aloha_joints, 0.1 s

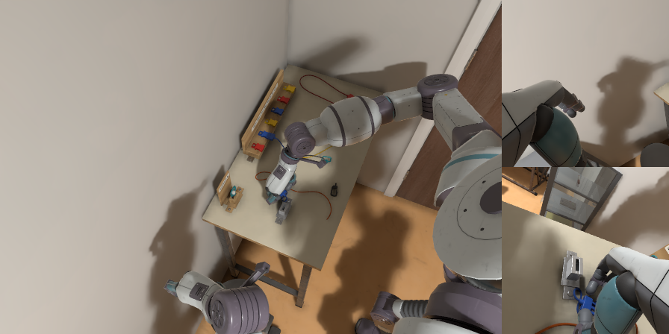R joints 52 59 -52 111 73 -57 -29, 567 -241 788, -3 -12 -99, 38 92 -12, 14, tips 24 33 133, 26 82 135, 9 54 93. L joints 64 56 -26 140 54 -105 54, 551 241 1130, 0 0 -100, -100 0 0, 119, tips 21 14 152, 30 -130 154, 6 -130 154. Torso joints 494. Base. Camera 314 372 2130, 26 -43 -87, -90 -44 -5
[1.113, 0.971, -0.451, 2.435, 0.940, -1.826, 0.951, 1.00, 0.021, 0.014, 0.152, 0.030, -0.130, 0.154, 0.006, -0.130, 0.154, 0.912, 1.035, -0.913, 1.939, 1.272, -1.001, -0.506, 0.12, 0.024, 0.033, 0.133, 0.026, 0.082, 0.135, 0.009, 0.054, 0.093, 0.494, 0.000, 0.000, 0.000]

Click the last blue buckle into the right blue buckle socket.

[1.112, 0.971, -0.451, 2.435, 0.940, -1.825, 0.951, 1.00, 0.021, 0.014, 0.152, 0.030, -0.130, 0.154, 0.006, -0.130, 0.154, 0.908, 1.033, -0.915, 1.935, 1.270, -0.996, -0.510, 0.10, 0.024, 0.035, 0.133, 0.027, 0.077, 0.135, 0.009, 0.054, 0.093, 0.494, 0.000, 0.000, 0.000]
